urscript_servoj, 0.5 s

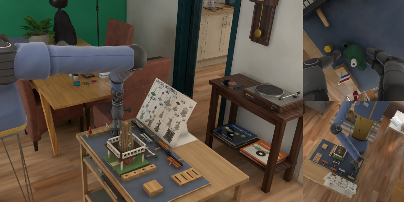R joints 84 3 -122 78 -57 0 -69, 759 104 40, 1 0 -100, -56 -83 0, 74, tips 0 -49 176, 15 47 178, -15 47 178. Torso joints 924. Base. Camera -174 -1420 1126, 55 71 -44, 80 -60 4
servoj([1.4657, 0.0540, -2.1262, 1.3565, -1.0012, -0.0032, -1.2115])
rq_move(131)
set_thumb([0.000, -0.049, 0.176])
set_index([0.015, 0.047, 0.178])
set_middle([-0.015, 0.047, 0.178])
set_torso([0.924])
set_base([0.000, 0.000, 0.0000])

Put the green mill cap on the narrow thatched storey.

servoj([1.4637, 0.0544, -2.1270, 1.3564, -0.9985, -0.0062, -1.2120])
rq_move(148)
set_thumb([0.000, -0.045, 0.176])
set_index([0.015, 0.043, 0.178])
set_middle([-0.015, 0.042, 0.178])
set_base([0.000, 0.000, 0.0002])
